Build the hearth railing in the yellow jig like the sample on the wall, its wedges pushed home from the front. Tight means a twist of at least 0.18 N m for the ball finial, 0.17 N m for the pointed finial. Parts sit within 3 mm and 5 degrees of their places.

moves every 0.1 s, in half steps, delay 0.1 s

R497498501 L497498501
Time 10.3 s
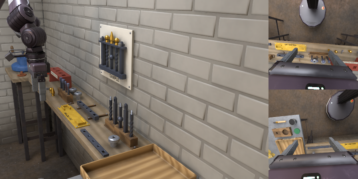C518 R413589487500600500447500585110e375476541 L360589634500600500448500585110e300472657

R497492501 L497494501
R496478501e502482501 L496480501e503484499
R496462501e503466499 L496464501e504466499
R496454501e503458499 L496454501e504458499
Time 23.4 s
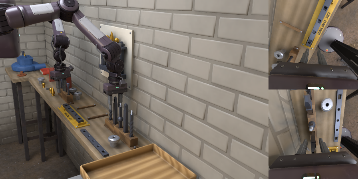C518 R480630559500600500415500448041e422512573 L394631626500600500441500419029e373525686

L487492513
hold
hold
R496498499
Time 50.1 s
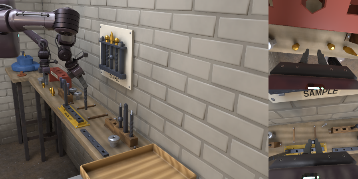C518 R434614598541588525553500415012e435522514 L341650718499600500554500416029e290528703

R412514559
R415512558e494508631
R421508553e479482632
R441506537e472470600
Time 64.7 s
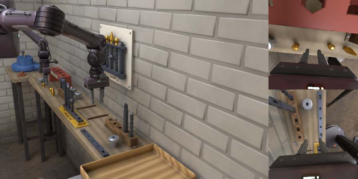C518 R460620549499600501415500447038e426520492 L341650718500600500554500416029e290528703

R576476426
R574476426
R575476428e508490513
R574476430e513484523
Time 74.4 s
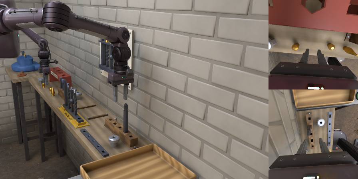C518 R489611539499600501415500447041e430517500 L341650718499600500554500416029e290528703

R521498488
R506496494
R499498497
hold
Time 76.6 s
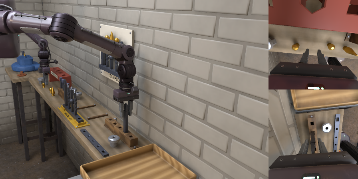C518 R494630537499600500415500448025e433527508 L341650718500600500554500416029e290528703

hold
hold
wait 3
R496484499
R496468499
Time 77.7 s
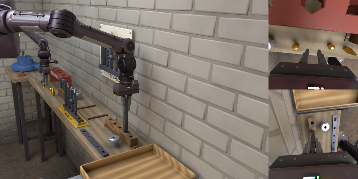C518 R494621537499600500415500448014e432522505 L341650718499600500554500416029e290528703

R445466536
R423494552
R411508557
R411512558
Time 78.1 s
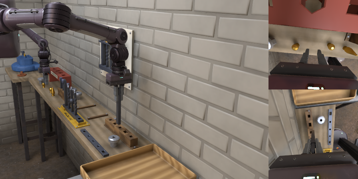C518 R483613545500600500415500448014e430518499 L341650718499600500554500416029e290528703

R410512560e501504503
R410512560e505502510
R410512560e509506518
R411512558502498501500e510510520
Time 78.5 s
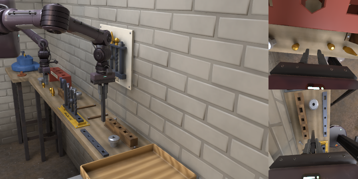C518 R463617558500600500415500448014e429519498 L341650718499600500554500416029e290528703

R412512559e514508532
R412512559
R416510556
R425510548
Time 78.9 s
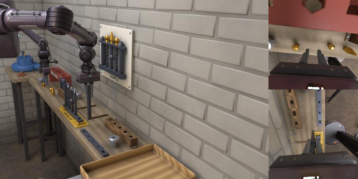C518 R443620571500600501415500447014e432521504 L341650718500600500554500416029e290527703

R444506534
R466502520
R483500507
hold
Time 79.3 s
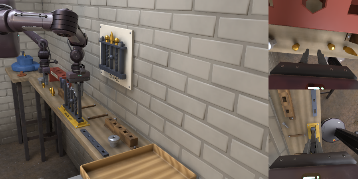C518 R430622580500600501415500447014e434524511 L341650718500600500554500416029e290528703

hold
hold
hold
hold
R500502500
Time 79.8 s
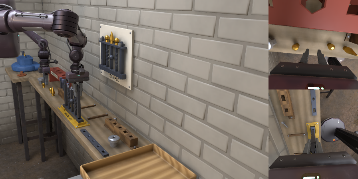C518 R430622580499600501415500447014e434524511 L341650718500600500554500416029e290528703

R500508500
R499510497
R499510497
R499512497
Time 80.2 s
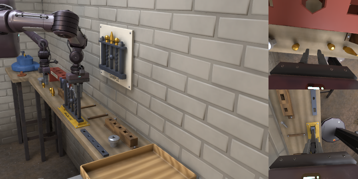C518 R430624580499600501415500447014e435525512 L341650718500600500554500416029e290528703

R499514497
R499514497
R499514497
R499508497
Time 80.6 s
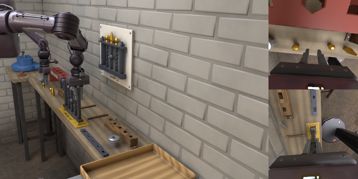C518 R430628580499600501415500447014e435527513 L341650718500600500554500416029e290528703

hold
hold
R499500497500500500519
hold
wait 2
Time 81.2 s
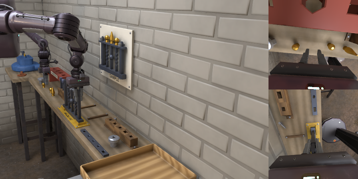C518 R430629580499600501415500447014e435527513 L341650718500600500554500416029e290528703

hold
hold
R501500490502500501517
R507500479
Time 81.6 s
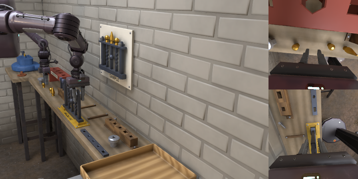C518 R430629580499600501415500447033e435527513 L341650718500600500554500416029e290528703

R515504461500500500500e493494472
R527510438e486492455
R537520422e479500444
R541530415e476504446
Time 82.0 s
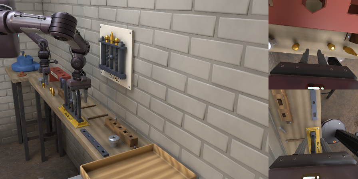C518 R434630572499600501415500447050e433526506 L341650718499600500554500416029e290528703

R541538410
R543540411
R540540412
R540540412
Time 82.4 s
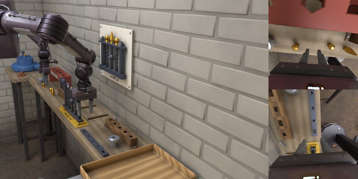C518 R444639553499600501415500447050e427528493 L341650718500600500554500416029e290528703

R539538416
R537536422
R530530436498500499500
R519518458
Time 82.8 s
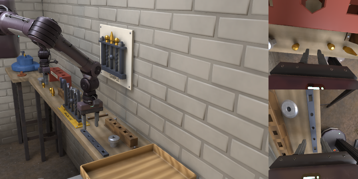C518 R453647535499600501415500447050e422530486 L341650718500600500554500416029e290528703

R510508476
hold
hold
hold
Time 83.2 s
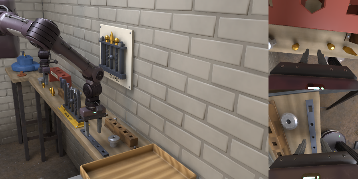C518 R456650529499600500415499447050e421531485 L341650718499600500554500416029e290528703

hold
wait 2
R500500500
hold
hold
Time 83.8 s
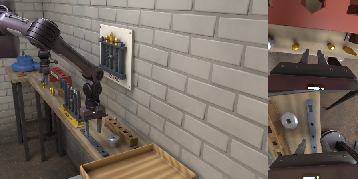C518 R456650529499600500415499447050e422531485 L341650718500600500554500416029e290528703

hold
R498510499
R498524499
R498538499
R498544499
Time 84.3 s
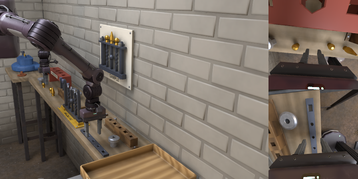C518 R456653529499600500415499447050e422533486 L341650718500600500554500416029e290528703

R499536497
R499524497
hold
R496502499
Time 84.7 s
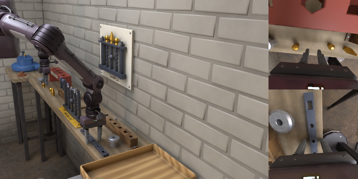C518 R456661529499600500415499447050e424537490 L341650718499600500554500416029e290528703

hold
hold
R501498498500500500460
R501498498500500500460
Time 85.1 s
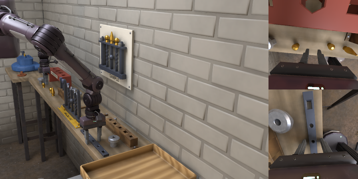C518 R456661529499600500415499447050e424537490 L341650718500600500554500416029e290528703

R498500499500500500460
hold
R499498497501500498461
R499498497
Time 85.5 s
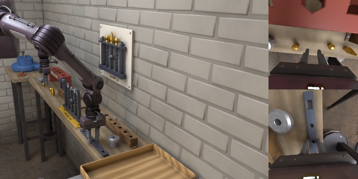C518 R456661530499600500415499447026e424537490 L341650718499600500554500416029e290528703

hold
hold
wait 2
R498484499
R497466501
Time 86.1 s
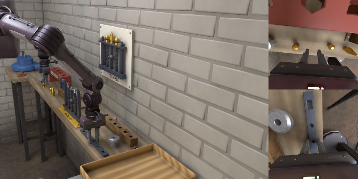C518 R456661529500600500415500447026e424537490 L341650718499600500554500416029e290528703

R490438509
R478414520
R464406537
R456412550
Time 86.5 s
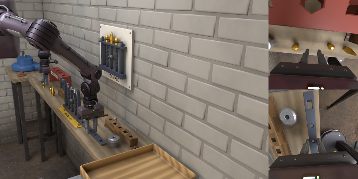C518 R453647533500600500415500447026e421532484 L341650718499600500554500416029e290528703

R452416555
R452416555
R450414553e509474510
R450416555501500503500e513472517
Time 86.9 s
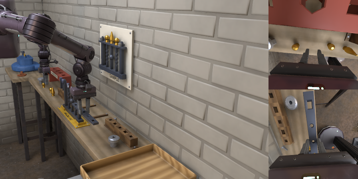C518 R443628545500600500415500447026e419527482 L341650718499600500554500416029e290528703

R449420559e520474528
R448426565e528472537
R451436576e540458564
R453450588e546442583
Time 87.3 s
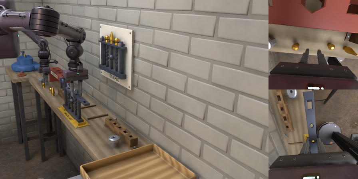C518 R431612558499600501415500447026e423521487 L341650718499600500554500416029e290528703

R458470593e544454599
R460484598e539468615
R463498602e532476623
R468508601e523490620
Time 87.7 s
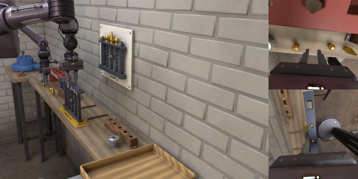C518 R422607580499600500415499447026e432511509 L341650718499600500554500416029e290528703

R472512596e514504608
R475512587e505510597
R481508561
R488502536
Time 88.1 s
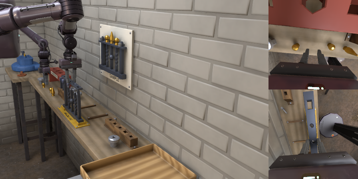C518 R416610601499600500415499447026e435511533 L341650718499600500554500416029e290528703

R494498513
hold
R501496496
hold
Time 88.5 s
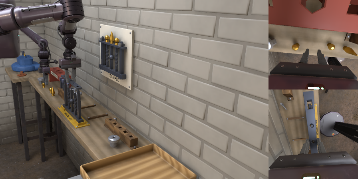C518 R415611604499600501415499447026e435512538 L341650718500600500554500416029e289528703

hold
R499502497
R499508497
R497512495
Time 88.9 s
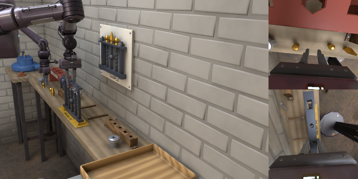C518 R415612604499600500415499447026e435512538 L341650718500600500554500416029e290528703

R497512495
R499514497
R499516497
R499520497
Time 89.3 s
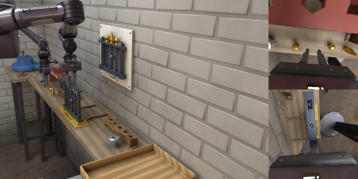C518 R415616604499600501415499447026e435514539 L341650718499600500554500416029e289528703

R499522497
R499518497
R499514497
hold
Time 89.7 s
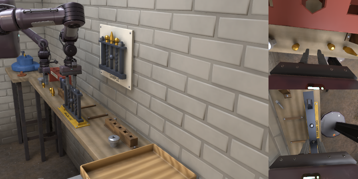C518 R415621604499600501415499447026e436517540 L341650718499600500554500416029e289528703

R499500497
hold
hold
R499500496500500500519
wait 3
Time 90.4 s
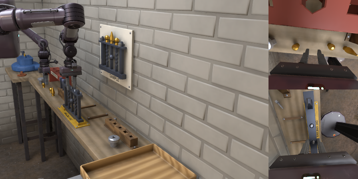C518 R415621604499600501415499447026e436518540 L341650718500600500554500416029e290528703

hold
hold
L499498497503500499500
R499486497 L499498497508500490500e486494497
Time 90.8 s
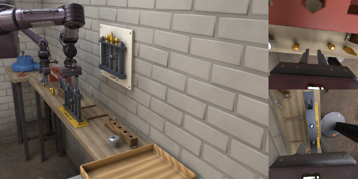C518 R415622604499600500415499447045e436518540 L341650718499600500554500416029e290528703

R502474494 L497498497511500480500
R518464483 L496498499515500474500e456486481
R539462471500500500484 L498498499519502468500
R567476459 L499496497520500467500
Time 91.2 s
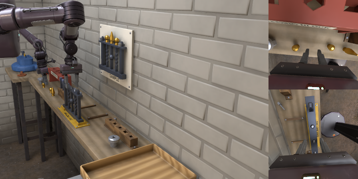C518 R417617602499600500415499447045e436515538 L341650718512599508554500416029e282526700

R582494450 L499494497520500467500
R589508450 L500494500520500467500
R587518454501498498500e496500467 L500494500520500467500e526478517
R586532466505488491500e498508474 L497494501520500467500
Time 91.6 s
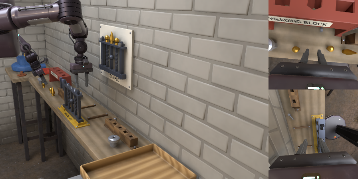C518 R434615593499600500415499447034e436513526 L341650718536591522554500416029e274523695

R586546476509478486500e500516481 L499494497520500465500e554506529
R579560485510472482500e502528488 L496492499519500468500
R573570491511470479500e503548486 L497494497515500475500
R569576496510468476500e503558491 L499494497509500486500
